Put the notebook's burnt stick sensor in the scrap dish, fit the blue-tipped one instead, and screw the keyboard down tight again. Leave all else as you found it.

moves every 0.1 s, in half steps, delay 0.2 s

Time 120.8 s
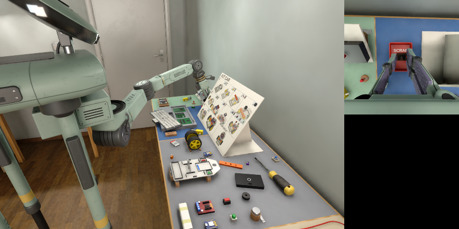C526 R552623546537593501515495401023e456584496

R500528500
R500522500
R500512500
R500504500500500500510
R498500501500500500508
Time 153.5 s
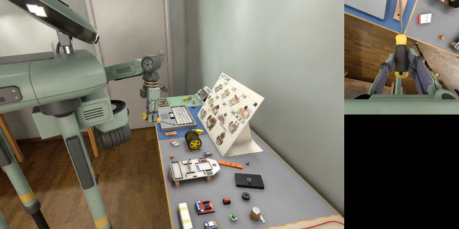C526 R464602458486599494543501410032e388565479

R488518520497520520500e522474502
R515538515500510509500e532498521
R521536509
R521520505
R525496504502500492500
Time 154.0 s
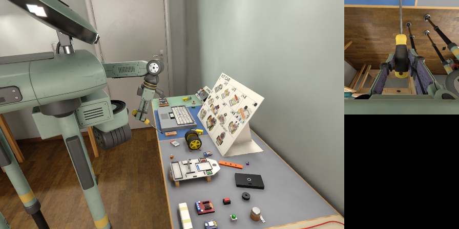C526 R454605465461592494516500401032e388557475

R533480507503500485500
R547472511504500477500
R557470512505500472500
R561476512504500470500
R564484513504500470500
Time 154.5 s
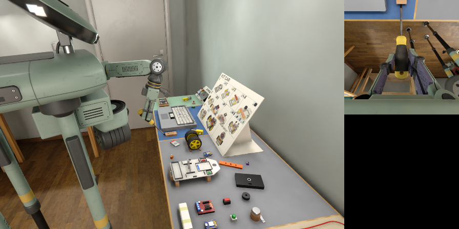C526 R461603466469595495516500401032e391557478

R564492513504500470500
R561498512505500472500
R552504508503500476500
R541510507501500481500
R524512503500500488500
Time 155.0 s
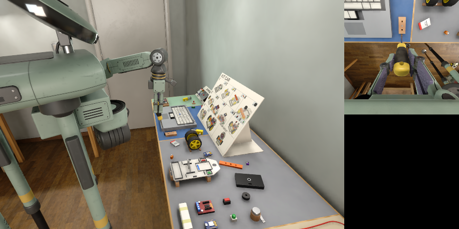C526 R476597469491600499516501401032e395558480

hold
hold
hold
R496496500
R491476500499496498500
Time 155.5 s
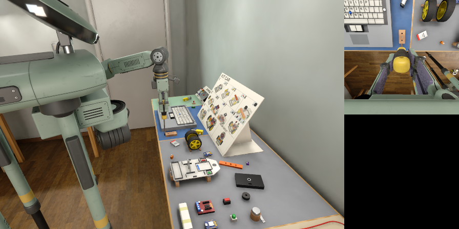C526 R482597470499600500516501401032e396559481

R496450509499474498500e499478489
R505436525500450500500e517476498
R518460558501440502500e528488510
R530490588500438500500e536502519
R537504605500436500500e537504521
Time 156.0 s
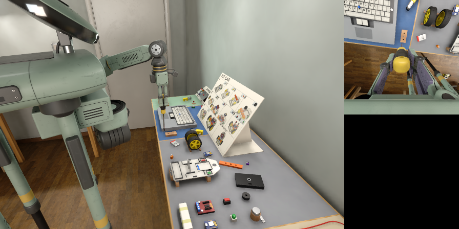C526 R481588473500600500534500406031e396556480

R534508600502442499500e538506520
R521506564503464501500e525502512
R508504523503486501500e507502505
hold
R499500498502500499500
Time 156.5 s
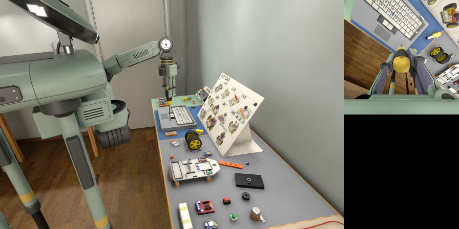C526 R489587495499600499575500433031e405557485

R504498500500494500500
R521492497500464500500e517492502
R537488493500430500500e534492508
R547490490500412500500e543494513
R550496491502408499500e543490508
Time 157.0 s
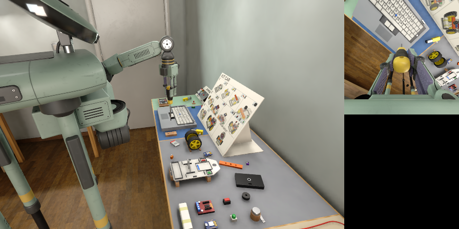C526 R491587495500600500582500443031e407556485

R545500491502408499500e539486504
R544502492499406498500e535486501
R539504492499408498500e533498507
R532506492500408500500e528498505
R526510493502408499500e522494502
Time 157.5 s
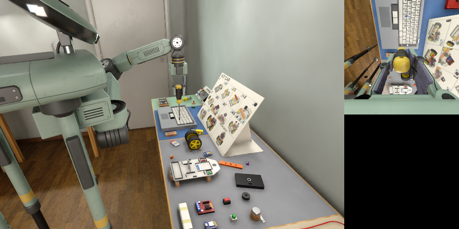C526 R503586493500600500597500523031e418553487

R522510495502412499500e515500503
R514508497500444500500e512504505
hold
hold
hold
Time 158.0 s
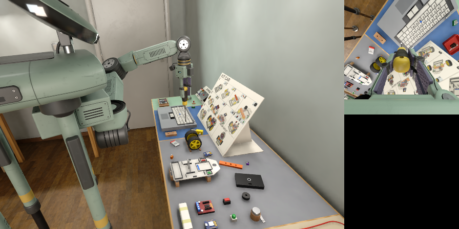C526 R510588491500600500556500583031e424553488

R499504498500500500500
R499508498
R500510500
R500508500
R500510500
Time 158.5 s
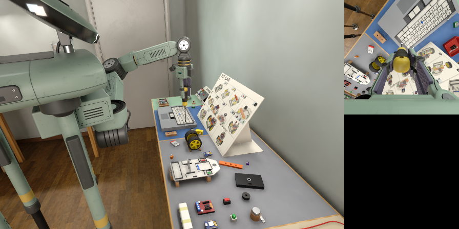C526 R510589491500600500555500584031e423553488

R500510500
R500506500
hold
hold
R500506500500536500500
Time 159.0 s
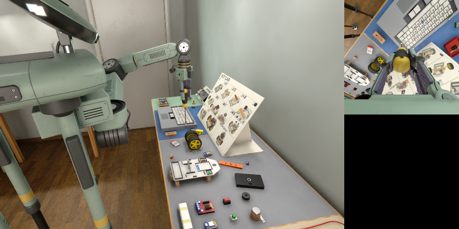C526 R510591491500600500555500584031e423554488

R501506502500574500500
R503506501500600500500
R503506501500610500500e509524511
R503504501500614500500e507518508
R503504501498616501500e501504502
